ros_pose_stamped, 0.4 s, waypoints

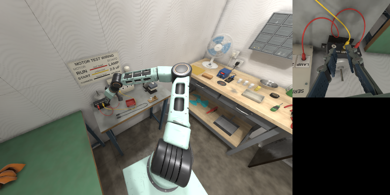R 608 157 142, 41 35 -84, -66 75 -1, 24. Camera -7 101 718, 64 -29 -72, -42 -91 0
pose: {position: {x: 0.6076, y: 0.1565, z: 0.1417}, orientation: {x: -0.337, y: 0.898, z: 0.096, w: 0.267}}
gripper: {position: 0.0242}

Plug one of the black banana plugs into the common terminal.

pose: {position: {x: 0.5760, y: 0.1235, z: 0.1298}, orientation: {x: -0.528, y: 0.802, z: 0.150, w: 0.237}}
